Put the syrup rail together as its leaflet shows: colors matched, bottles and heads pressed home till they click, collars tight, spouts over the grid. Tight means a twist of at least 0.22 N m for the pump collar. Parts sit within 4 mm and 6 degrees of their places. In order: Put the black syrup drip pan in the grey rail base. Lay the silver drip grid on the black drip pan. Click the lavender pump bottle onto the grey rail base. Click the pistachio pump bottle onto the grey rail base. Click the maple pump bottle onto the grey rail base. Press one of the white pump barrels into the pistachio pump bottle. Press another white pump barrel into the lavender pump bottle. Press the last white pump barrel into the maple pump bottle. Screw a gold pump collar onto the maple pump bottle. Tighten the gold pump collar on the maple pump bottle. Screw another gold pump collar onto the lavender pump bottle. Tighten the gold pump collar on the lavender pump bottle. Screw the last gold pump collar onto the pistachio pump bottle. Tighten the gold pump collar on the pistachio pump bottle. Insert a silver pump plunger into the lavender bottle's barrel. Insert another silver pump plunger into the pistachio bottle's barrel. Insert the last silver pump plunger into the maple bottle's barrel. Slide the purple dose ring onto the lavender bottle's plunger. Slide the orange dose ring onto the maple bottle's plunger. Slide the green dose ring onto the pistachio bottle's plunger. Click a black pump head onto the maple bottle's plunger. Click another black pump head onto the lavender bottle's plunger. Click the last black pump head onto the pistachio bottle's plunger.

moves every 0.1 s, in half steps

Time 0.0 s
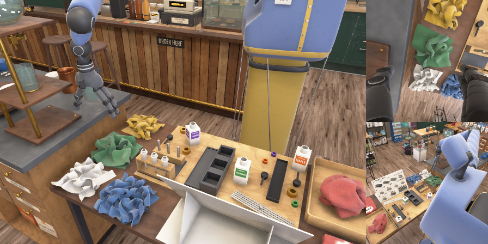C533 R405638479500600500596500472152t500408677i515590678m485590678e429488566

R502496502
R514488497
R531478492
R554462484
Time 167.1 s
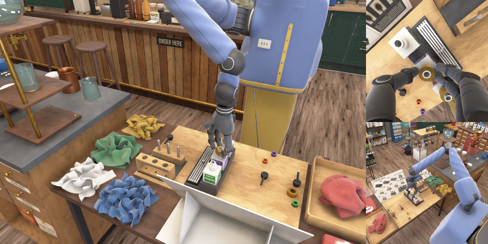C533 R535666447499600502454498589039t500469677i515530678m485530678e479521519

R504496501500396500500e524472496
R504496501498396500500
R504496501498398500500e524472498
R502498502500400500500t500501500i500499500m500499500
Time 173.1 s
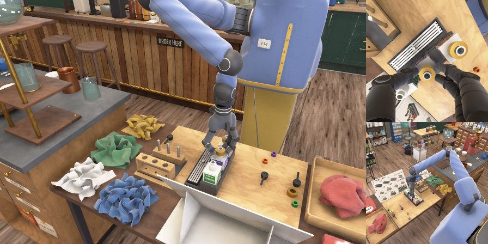C533 R535666448501600501589499546039t500469677i515530678m485530678e470533522

R502496500500400500500e517478493
R502496498500400500500
R502496500500398500500e521472494
R502498500500398500500
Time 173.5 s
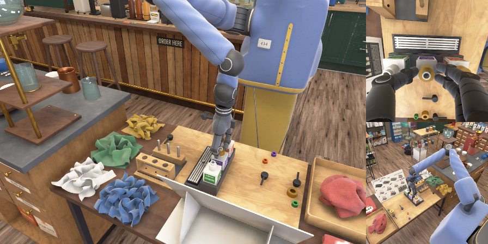C533 R534666448500600502536498593039t500469677i515530678m485530678e474528520

R504496499500398500500e523472494
R504496499500398500500
R504496499500398500500e525470493
R504498499500398500500
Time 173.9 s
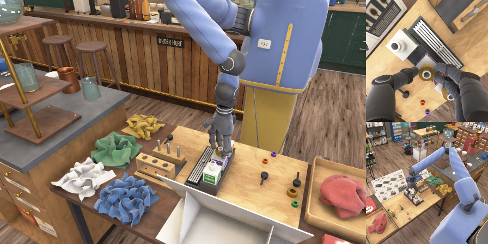C533 R535666447499600502463498593039t500468677i515530678m485530678e479521519

R504498501500400500500
R502496502500398500500e524472496
R504496501500398500500
R504496499500398500500
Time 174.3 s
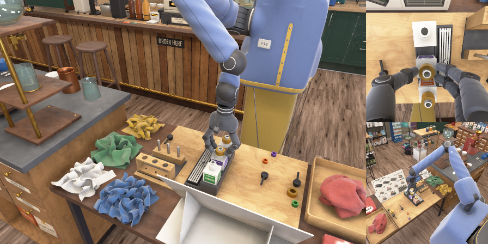C533 R535666447498600500410498544039t500468677i515530678m485530678e485514518

R504498501500400500500e526474495
R504496501500398500500
R505496503500400500500t500501500i500499500m500498500
R503498504500400500500t500505500i500495500m500494500e526476497
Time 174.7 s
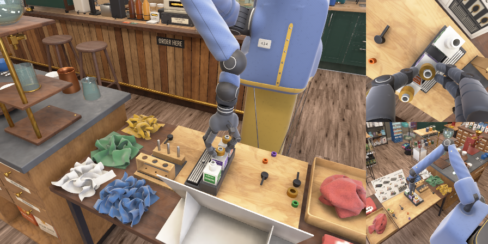C533 R536666447499600499404499472038t500469677i515530678m485529678e491508518

R502496502500398500500
R502496502500416500500t500505500i500495500m500494500
R502496502500458500500t500499500i500495500m500498500
R502498502500506500500t500503499i500498499m500497499e476524500
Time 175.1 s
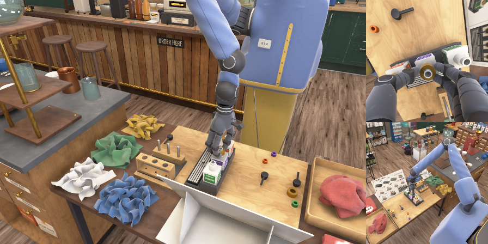C533 R535666448499600499427498431031t500472677i515525679m485525679e495503518

R504500499500558500500t500512496i500491497m500490496e440562503
R502500500500590500500t500520493i500486495m500484494
R500498500500604500500t500523491i500483494m500480493
R502498500498606500500t500523491m500482494
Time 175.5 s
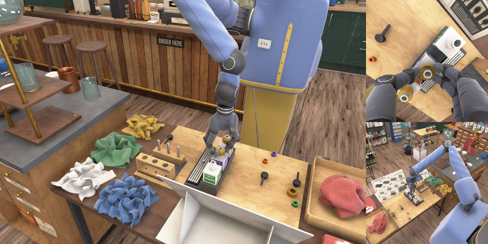C533 R535666447499600500401499487027t500474676i515523677m485523678e485513519

R502496500498606500500
R500496500500604500500t500523491
R500498500500604500500e479534498
R498498500500604502500
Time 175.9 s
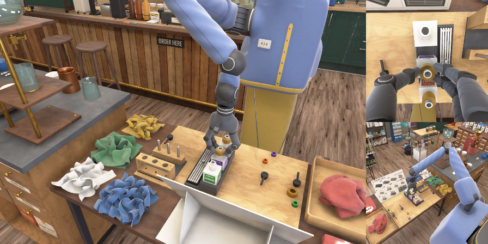C533 R535666447499600500419499559027t500474676i515523677m485523678e479520519

R498496500500604502500
R498498502500604500500e476536502
R496498503500602500500
R497496505500604502500
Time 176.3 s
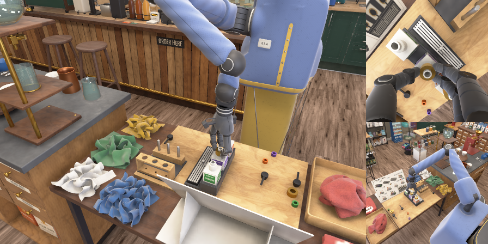C533 R535667447500600501482499598027t500474676i515523677m485523678e475527520

R497496505500602502500e478534504
R499498506500602500500
R499496506500602500500e481532506
R497496507500602500500
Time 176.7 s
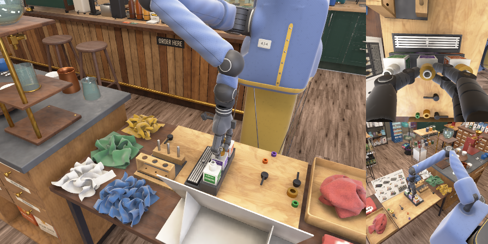C533 R535667447501600501553499585027t500474676i515522677m485523678e470534521

R499498508500600502500
R499496508502600502500e484530503
R501496508502598500500e487524504
R502498510500600500500
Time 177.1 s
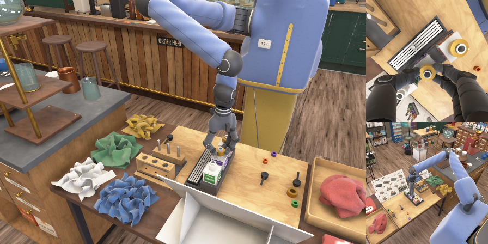C533 R535667447502600501596498528027t500474676i515522677m485523678e467539522

R502496510500600502500
R503496506500598500500i500487496m500480493e488530502
R504498501500600500500i500490496m500477492
R506496497500600500500
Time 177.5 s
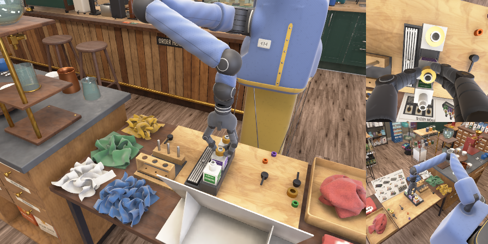C533 R535667449502600500591498458023t500477675i515516676m485528679e464545524

R503498495500602500500i500494497m500473490e494526499
R501498494500602500500
R499496492500604502500t500520492i500498500m500470489
R497496492500602502500i500495498m500475492e494522499
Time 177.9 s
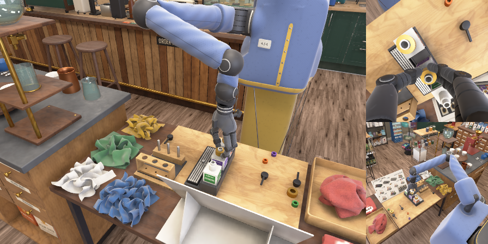C533 R537667449502600499542499409017t500479675i515508673m485530679e463551523

R494496491498590502500e494514501
R491494494498556502500
Rt500520492m500472491
R487494496500506500500
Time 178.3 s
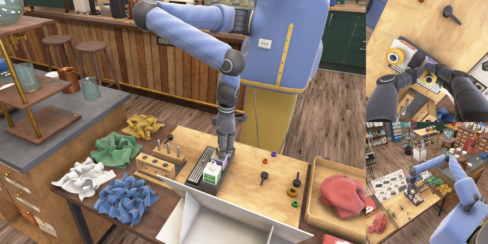C533 R537667449501600499511498401015t500480675i515503671m485530680e463553522

hold
Rt500513495i500502500m500481495
R487492496t500503499i500501500m500495499e502486502
Rt500499500m500501500e503478504
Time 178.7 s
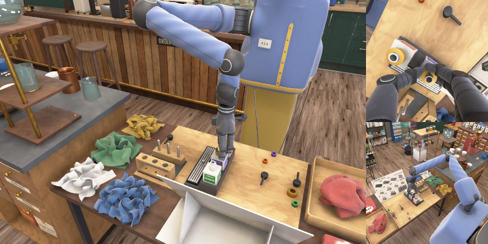C533 R537667449501600499511498401016t500479675i515503672m485532680e463552523

Rt500497500i500503500m500502500
Rt500497499i500504500m500503499
Rt500495500i500510501m500504499
Rt500490501i500526505m500506499
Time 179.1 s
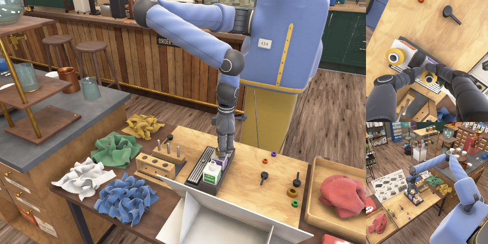C533 R537667449501600499510499401024t500474675i515505671m485535679e463550523

Ri500533506m500503499
Rt500493501i500538506m500498499
Ri500540506m500496499
R488490490i500543507
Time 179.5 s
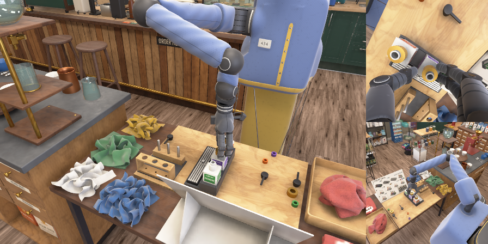C533 R535666449501600499510498400049t500466676i515540677m485535678e463550523

R497470494i500518503e509458504
R508446499500494500500i500492500e519430505
R518428499500478502500i500483499e515446503
R525434493500460502500i500486499e512472498
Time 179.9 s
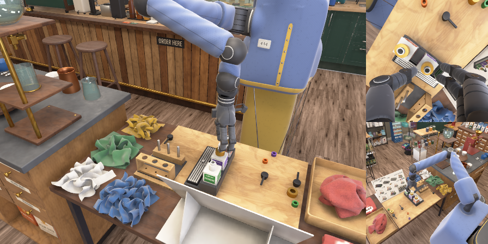C533 R537655448501600499520498402048t500466676i515539678m485534678e465539524

R530456486500440500500e522478486
R535480481500424500500i500497500e530480476
R543500482500416502500i500498500e533486470
R545510481500410502500e536490465
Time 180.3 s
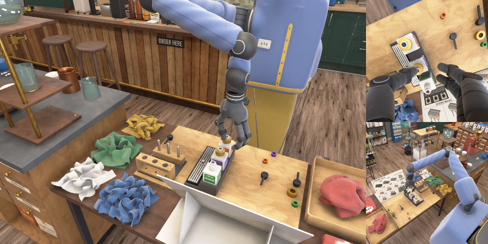C533 R544653444501600499569499428046t500466676i515534678m485534678e471535520

R545516481500410502500e538492465
R545518481500412500500e537494467
R546520483500410500500e539494466
R545518481498410500500e541494466
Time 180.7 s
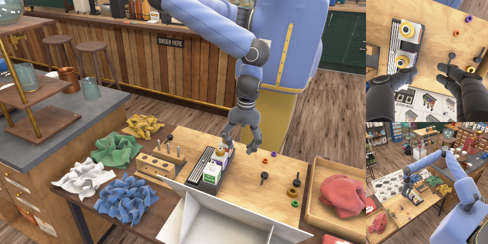C533 R554657440501600500599499485046t500466676i515534678m485534678e480532512

R545518481498410500500e543494468
R543520482498410502500e545494467
R545520481500408500500e547492467
R545518481500408500500e549492467
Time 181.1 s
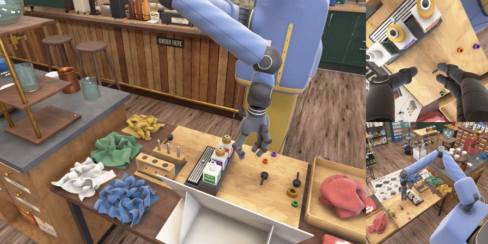C533 R563662436501600500587499549046t500466676i515534678m485534678e490530505

R545518481498410500500e549492469
R545520481498410500500e551492470
R545518481500408500500e554488472
R543518480500408500500
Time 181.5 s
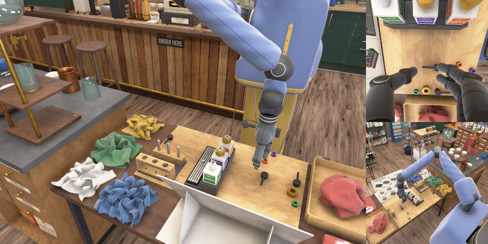C533 R572666431500600500538499592046t500466676i515533678m485534678e502527499

R543518480498410500500
R545520481498410500500
R545520481498408500500e564488474
R545518481500410500500e567486476
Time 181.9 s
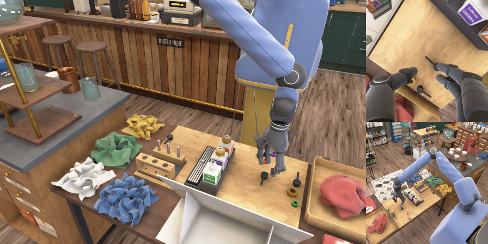C533 R580671427500600500473500596046t500466676i515533678m485534678e514524493

R543518482500410500500e567490476
R543520482498412500500e565494478
R543520482498412500500e567494479
R543518482500412500500e570494481
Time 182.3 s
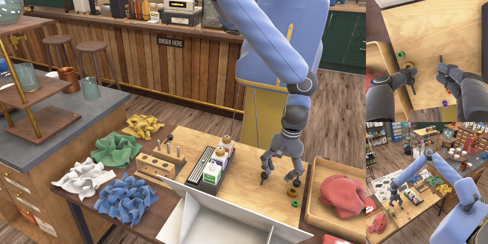C533 R590676423500600500420500559046t500466676i515533678m485534678e529521489

R543516482500412500500
R543518482500414500500e549514481
R541518482498416500500e512544477
R540518485500420500500e487568474
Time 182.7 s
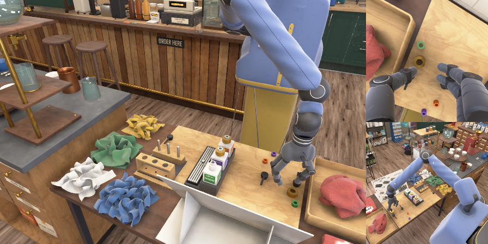C533 R598680419500600500400500501046t500466676i515533678m485534678e540523485

R528516489500436500500e480568477
R523510492500452500500e483558483
R515504495498470500500e488538490
R512502500500484500500e495526493
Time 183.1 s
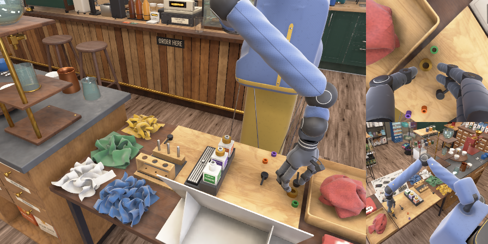C533 R602682417500600500405500470046t500466676i515533678m485534678e536534482

R506500501500492500500e497518494
hold
hold
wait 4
R502510500
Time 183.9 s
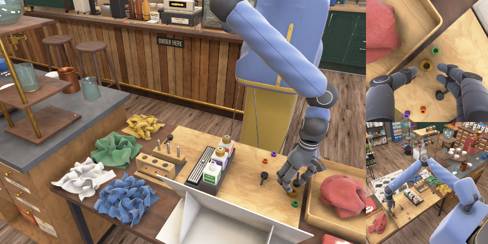C533 R603682417500600500405500468046t500466676i515533678m485534678e536536481

R500524500
R502532502
R502528502
R502526502
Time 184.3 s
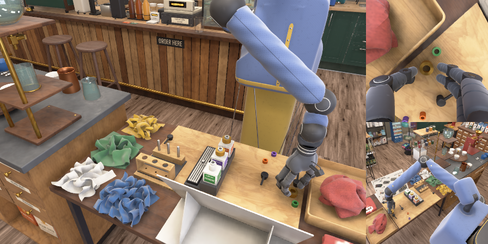C533 R603688417500600500405500468046t500466676i515533678m485534678e536540480

R502522502t500503500i500496500m500496500e494538491
R502516502t500504500i500495500m500495500
R500508502
Rt500504500i500495500m500495500
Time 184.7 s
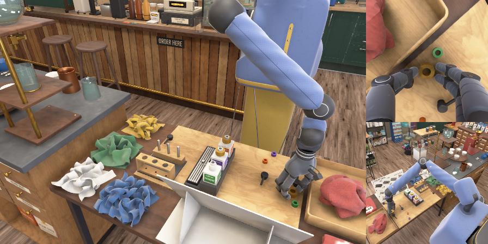C533 R603692417500600500405500468038t500469676i515529678m485530678e535544479

Rt500504500i500495500m500495500
Rt500504500m500495500
Rt500501500i500499500m500495500
Rt500499500i500501500m500495500
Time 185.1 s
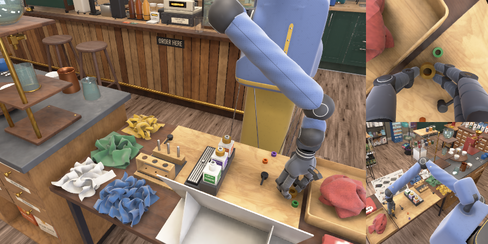C533 R603692417500600500405500468031t500472676i515526678m485524678e535544479

Rm500495500
Rt500501500i500499500m500500499
Rt500505499i500496499m500499499
Rt500507499i500495499m500498499
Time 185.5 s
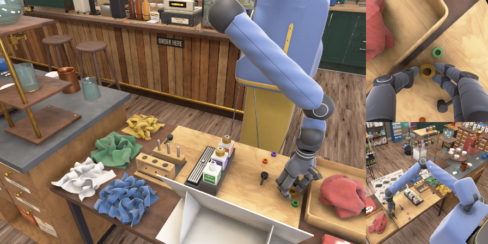C533 R603692417500600500405500468031t500471676i515526678m485523678e535544479

hold
R500494500t500506498i500494498m500496499
R498474500t500506498i500493498m500495499
R489452504500502500500t500507498
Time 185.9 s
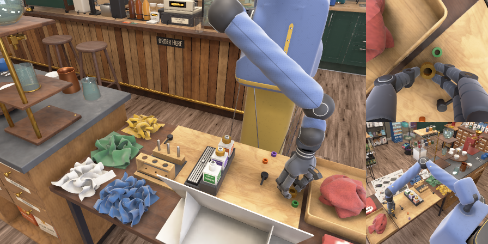C533 R602690417500600500405500468028t500473676i515526678m485522678e535543479

R457438510t500508498i500492498m500494499
R422436516500502502500
R396440521t500509497i500491498m500494498
R386444523500502500500m500494498
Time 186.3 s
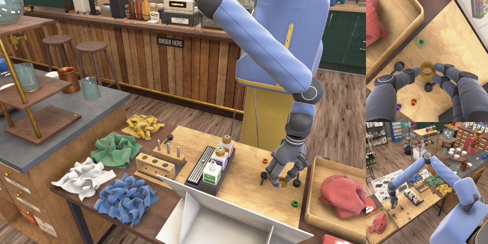C533 R588678420499600500405499469028t500473676i515526678m485521678e523533486

R382444522t500511496i500490497m500493497
R384444521500502502500
R386444521m500493498
R386446523500502502500e437458556
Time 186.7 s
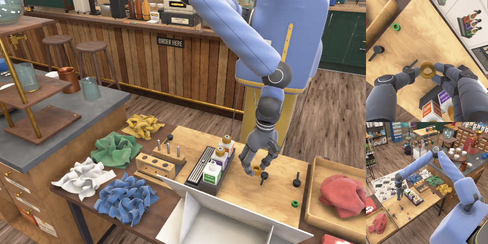C533 R563667424499600499405499470027t500474676i515526678m485521677e505523499

R384444523502502502500
R386444523502502502500
R388450523500502502500
R398458521500502502500
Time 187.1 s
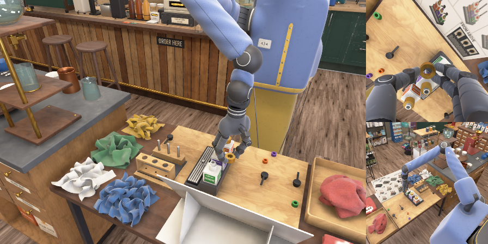C533 R538656429499600499404498472027t500474676i515526678m485521678e491514513

R421480514e456506535
R447506510501502504500e460534513
R474522505e471540499
R492518501
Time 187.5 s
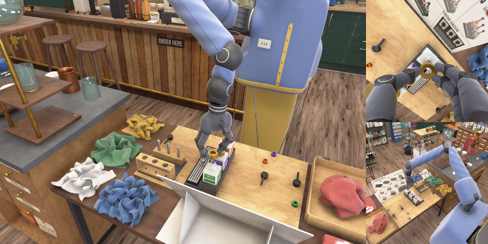C533 R525656431498600499404497473027t500474676i515526678m485521678e482518518

R502508502
hold
hold
R502498502
